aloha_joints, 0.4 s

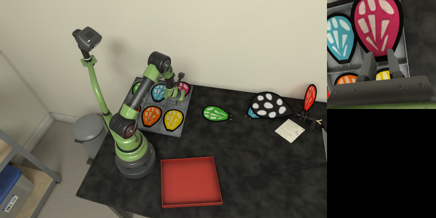R joints -22 54 117 142 30 1, 330 175 67, 40 40 -83, 71 -71 0, 26. Camera -48 -457 868, 27 58 -77, 87 -50 -7
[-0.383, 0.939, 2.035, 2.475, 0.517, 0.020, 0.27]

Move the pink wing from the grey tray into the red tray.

[-0.251, 0.913, 2.075, 2.151, 0.608, 0.034, 0.21]
